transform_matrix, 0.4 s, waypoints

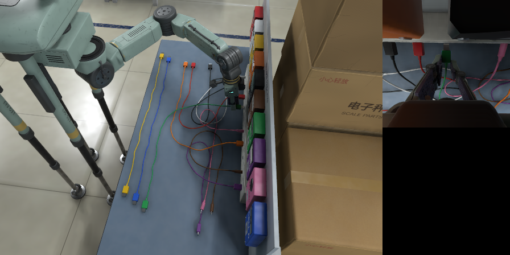R 767 44 65, 17 0 -98, 1 -100 0, 19. Base. Camera 693 -717 975, -8 56 -82, 99 14 0
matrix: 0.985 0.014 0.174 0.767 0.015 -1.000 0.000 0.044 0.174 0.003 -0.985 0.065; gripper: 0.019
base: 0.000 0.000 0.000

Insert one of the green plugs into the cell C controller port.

matrix: 0.984 0.014 0.175 0.778 0.014 -1.000 0.000 0.043 0.175 0.003 -0.985 0.065; gripper: 0.000
